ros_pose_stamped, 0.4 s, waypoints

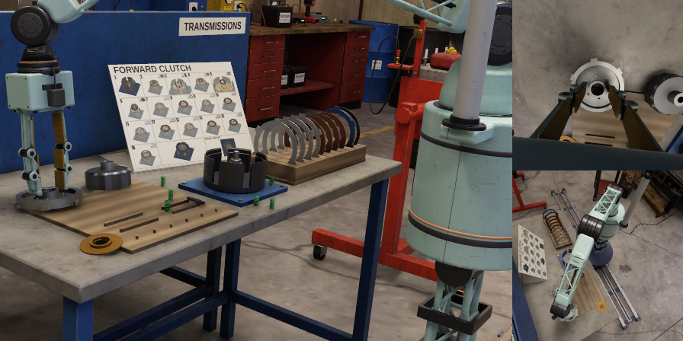R 726 675 47, -13 0 -99, 0 -100 0, 59. Camera -522 1673 535, 55 -79 -27, -81 -59 8
pose: {position: {x: 0.7257, y: 0.6747, z: 0.0467}, orientation: {x: 0.998, y: 0.001, z: -0.064, w: 0.001}}
gripper: {position: 0.0591}

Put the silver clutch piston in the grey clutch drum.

pose: {position: {x: 0.7256, y: 0.6747, z: 0.0397}, orientation: {x: 0.998, y: 0.002, z: -0.062, w: 0.000}}
